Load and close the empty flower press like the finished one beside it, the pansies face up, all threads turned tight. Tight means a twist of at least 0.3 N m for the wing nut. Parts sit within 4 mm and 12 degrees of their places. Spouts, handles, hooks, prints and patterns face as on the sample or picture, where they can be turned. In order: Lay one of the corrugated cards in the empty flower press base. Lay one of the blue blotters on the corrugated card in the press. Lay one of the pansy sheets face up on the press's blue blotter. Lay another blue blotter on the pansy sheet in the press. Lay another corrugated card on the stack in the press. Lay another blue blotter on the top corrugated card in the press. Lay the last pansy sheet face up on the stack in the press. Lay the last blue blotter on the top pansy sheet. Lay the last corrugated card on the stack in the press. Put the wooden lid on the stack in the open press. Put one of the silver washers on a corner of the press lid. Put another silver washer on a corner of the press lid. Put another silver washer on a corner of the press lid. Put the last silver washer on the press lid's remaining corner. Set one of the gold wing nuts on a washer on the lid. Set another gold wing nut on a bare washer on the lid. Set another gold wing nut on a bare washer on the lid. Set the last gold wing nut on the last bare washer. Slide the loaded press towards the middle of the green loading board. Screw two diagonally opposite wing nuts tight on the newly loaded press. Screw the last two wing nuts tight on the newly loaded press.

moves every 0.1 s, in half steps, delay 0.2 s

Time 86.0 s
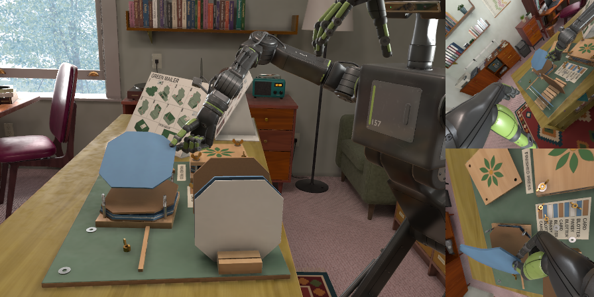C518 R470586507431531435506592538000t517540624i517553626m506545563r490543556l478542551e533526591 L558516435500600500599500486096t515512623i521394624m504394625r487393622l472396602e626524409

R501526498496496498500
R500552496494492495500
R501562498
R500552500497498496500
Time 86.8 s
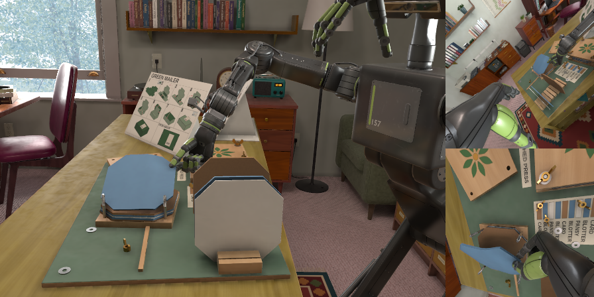C518 R470602506435533432512594533000t517540624i517553626m506545563r490543556l478542551e530535591 L558516435500600500599500486096t515512623i521394624m504394625r487393622l472396602e626524409

R500526504495502484500
R500526504495502484500
R500526504494502486500
R503524504494502486500t503517493i502482492e497514496
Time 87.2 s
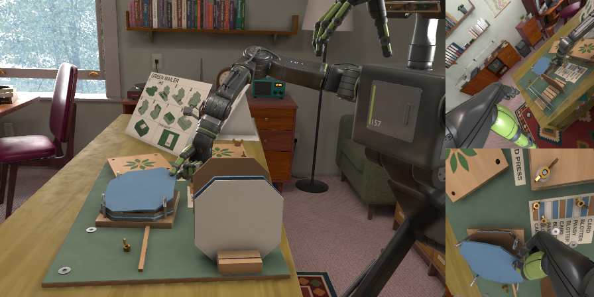C518 R470607507437537431522593530000t517540624i517553626m506545563r490543556l478542551e529538591 L558516435500600500599500486096t515512623i521394624m504394625r487393622l472396602e626524409

Rt501506498i500494498e497510496
R502498501499500497500t500499500i499501500
R506496501t500497500i499503500
R511498501t501496500i500503500
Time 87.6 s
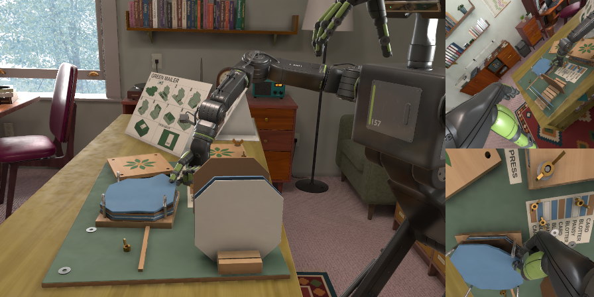C518 R470611507440540431530592526000t516539624i518555626m506545563r490543556l478542551e529541591 L558515435500600500599500486096t515512623i521394624m504394625r487393622l472396602e626524409

R518502500
R524504501t500499500i499503500m500500501
R532506503t499500500m500500502r500500503l500499501
R535504502t498500500m500499507r500499504l501498505e503490504
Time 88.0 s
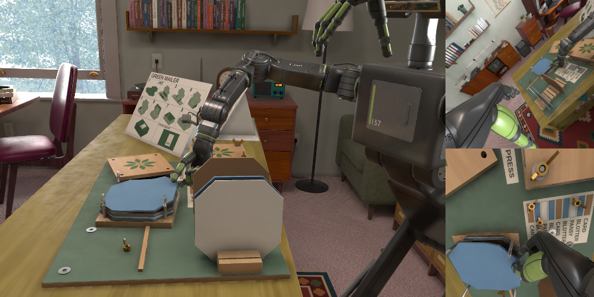C518 R472612507440540431530592526001t517535624i518557626m506545563r490543556l478542551e529541592 L558516435500600500599500486096t515512623i521394624m504394625r487393622l472396602e626524409

R524502501i499501500m500499505r500498507l500498504
Rm500498505l501498506
Rt500499500m500499504r500500503
Rr500500502l501500504
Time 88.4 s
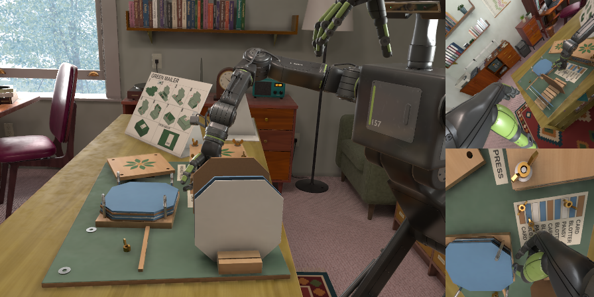C518 R478613507440540431530592526001t515535624i517560626m506543568r490541562l478540555e529540593 L558516435500600500599500486096t515512623i521394624m504394625r487393622l472396602e626524409

R505492498498502499500m500500502r500500502l500500502
R521460481490512493500m500501502
R536424464482524486500r500499501
R542408456478530482500r500499501e507456490
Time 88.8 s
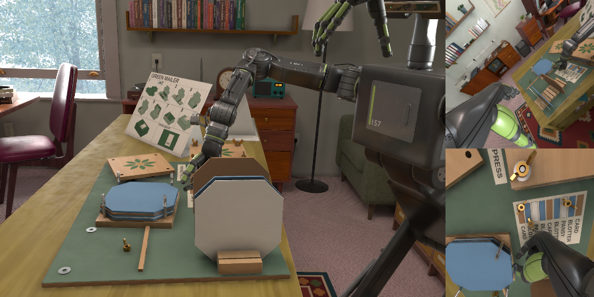C518 R479610506438539432533592522002t515534624i516560626m506543572r490541565l479539559e530538593 L558516435500600500599500486096t515512623i521394624m504394625r487393622l472396602e626524409

R543406455478532482500m500500501
R543408455478532482500m500500501
R543408455476532481500
R544414453474534480500
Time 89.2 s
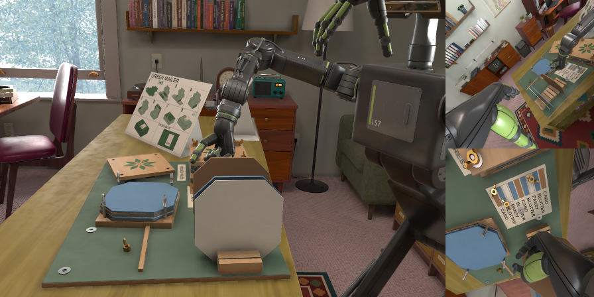C518 R488590496428537441548588498002t515534624i516560626m506543574r490540566l479539559e531529591 L558516435500600500599500486096t515512623i521394624m504394625r487393622l472396602e626524409

R548422450472538477500e509460469
R550446447468542475500e509464464
R550466445466546474500
R548484446464548473500
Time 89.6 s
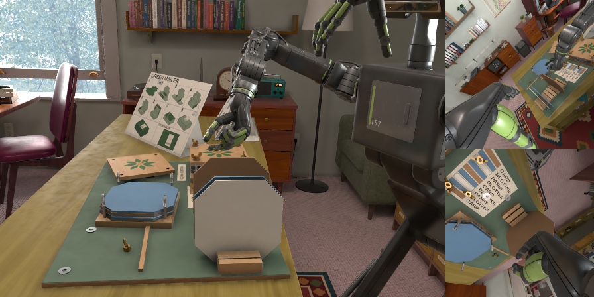C518 R497574485420540455557575466002t515534624i516560626m506543574r490540566l479539559e534521585 L558516435500600500599500486096t515512623i521394624m504394625r487393622l472396602e626524409

R546492449464548473500
R546498449465548471500
R547498448464548470500
R547496448463548472500
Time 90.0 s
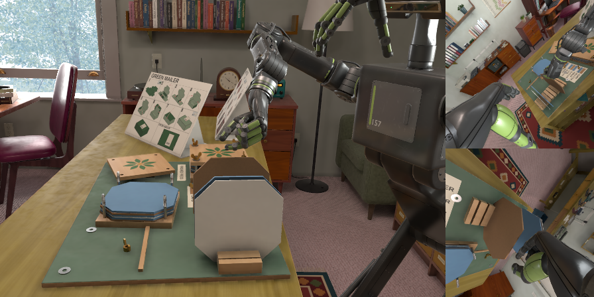C518 R507573474416548473551550430002t515534624i516560626m506543574r490540566l479539559e534519575 L558516435500600500599500486096t515512623i521394624m504394625r487393622l472396602e626524409

R550496445464548473500
R559496436466544474500
R567494426467542477500e513512412
R570496424472536479500e523506406
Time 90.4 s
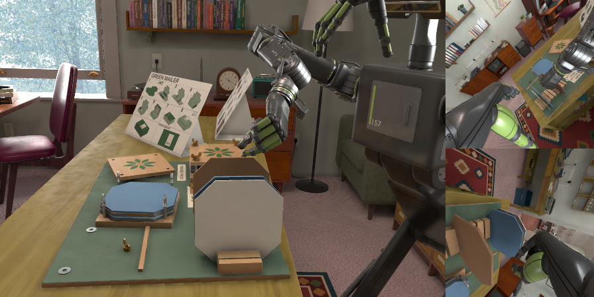C518 R518573462421560488530521407002t515534624i516560626m506543574r490540566l479539559e534521562 L558516435500600500599500486096t515512623i521394624m504394625r487393622l472396602e626524409

R568500424478530482500
R540514439482522486500
R507526459488514492500
R494520481493508496500
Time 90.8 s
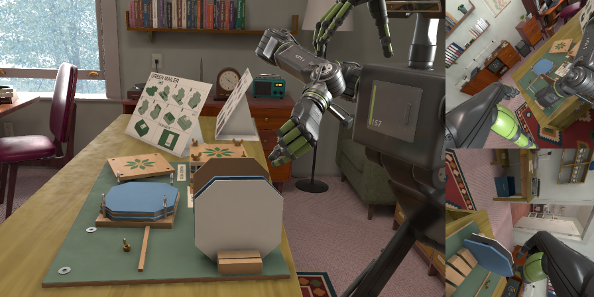C518 R531574446428569495509502400002t515534624i516560626m506543574r490540566l479539559e539524543 L558516435500600500599500486096t515512623i521394624m504394625r487393622l472396602e626524409

hold
hold
hold
hold
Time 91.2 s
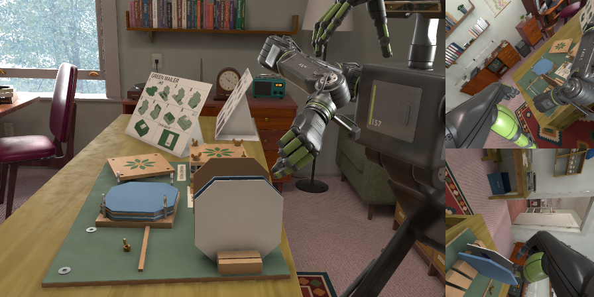C518 R530577443429570496505499400002t515534624i516560626m506543574r490540566l479539559e540527540 L558516435500600500599500486096t515512623i521394624m504394625r487393622l472396602e626524409

hold
R493506501
R486512502
R483516503501500498500
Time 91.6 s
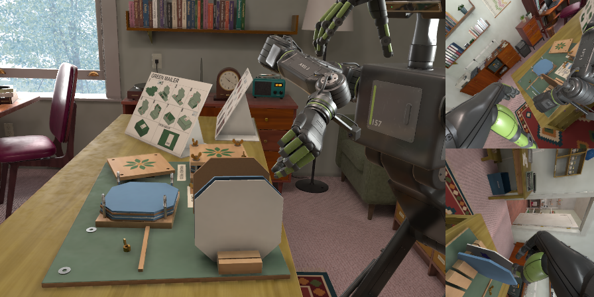C518 R530577443428570495505499400002t515534624i516560626m506543574r490540566l479539559e540527540 L558516435500600500599500486096t515512623i521394624m504394625r487393622l472396602e626524409

R484516501
R482518500
R479518501t499503501i500494500
R485512503
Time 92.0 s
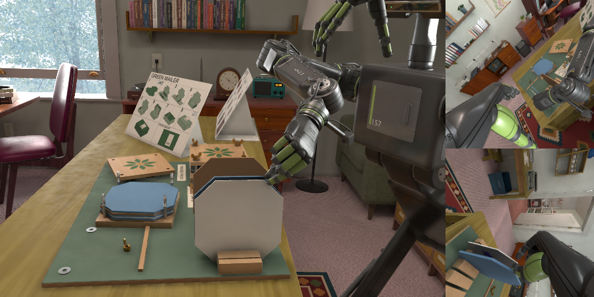C518 R526582442429570496505499400002t515534624i516560626m506543574r490540566l479539559e538530540 L558516435500600500599500486096t515512623i521394624m504394625r487393622l472396602e626524409

R494504504t500504500i501493499
Rt500506500i500495499
R501498503t500506500
Rt501505498i501495498
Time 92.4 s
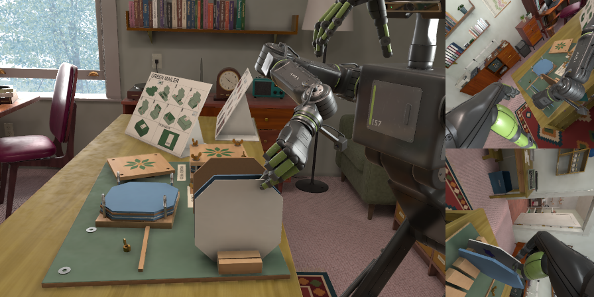C518 R524584442429570496505499400000t515537625i517553626m506543574r490540566l479539559e538532541 L558516435500600500599500486096t515512623i521394624m504394625r487393622l472396602e626524409

Rt502513495i503485494m500500497r500500498l500501498
Rt503521490i505477489r500500497l501500497
Rt502523489i504476488m500500497l501501497
Rm500500497r500500497l501501497
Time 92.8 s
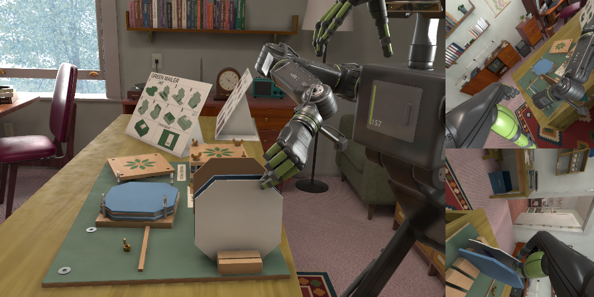C518 R524584442429570496505499400000t515540624i517552625m506543572r490540564l479539558e538532541 L558516435500600500599500486096t515512623i521394624m504394625r487393622l472396602e626524409

R500498504t503523490m500500497r500500497
Rm500500497r500500497l500500498
Rm500500497r500500497l500500498
hold
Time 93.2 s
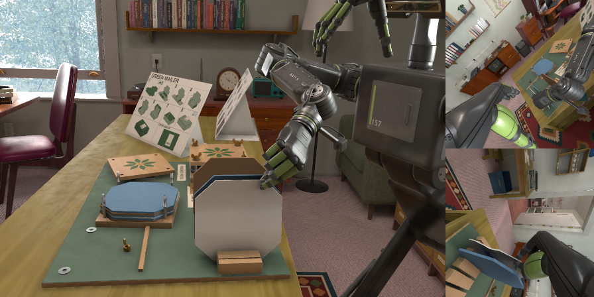C518 R524584442429570496505499400000t515540624i517552625m506543569r490540561l479540555e538532541 L558516435500600500599500486096t515512623i521394624m504394625r487393622l472396602e626524409

Rm500500497r500501497l500501498
R498482504499500502500
R494456504500500504500m500500497l500501498
R490438502499500506500m500501498r499501499e510466503
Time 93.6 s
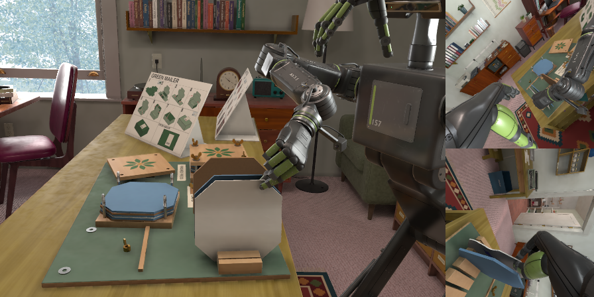C518 R523584442429570496505499400000t515540624i517552625m506543566r491541558l479541553e538532541 L558516435500600500599500486096t515512623i521394624m504394625r487393622l472396602e626524409

R487434503500500509500e512464504
R477438502499500511500e510472503
R456442498499500515500t504522490m500501499r500502499
R432452497497500519500
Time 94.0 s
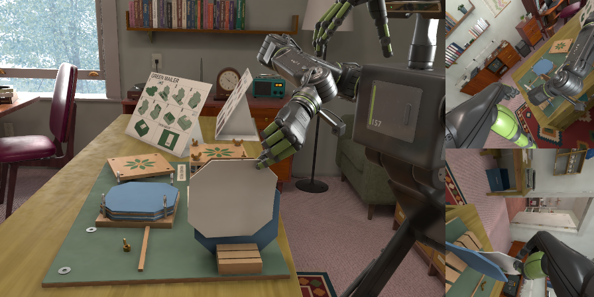C518 R521571442425566496505499400000t514541624i517552625m506544563r490542557l478541551e539526542 L558516435500600500599500486096t515512623i521394624m504394625r487393622l472396602e626524409

R413470494496500521500
R402480495498500521500
R399484496499500524500e498516490
R410486506503496524500
